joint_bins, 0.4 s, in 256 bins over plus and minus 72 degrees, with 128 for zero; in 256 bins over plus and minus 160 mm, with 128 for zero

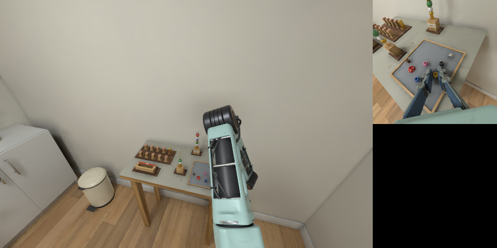R joints 12 59 -31 119 121 63 26, 525 -193 28, 69 21 -69, 28 -96 0, 17. Torso joints 394. Base. Camera 7 113 754, 83 -21 -52, -25 -97 0

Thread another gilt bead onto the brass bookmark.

120 109 125 135 118 120 137 26 128 128 128 128
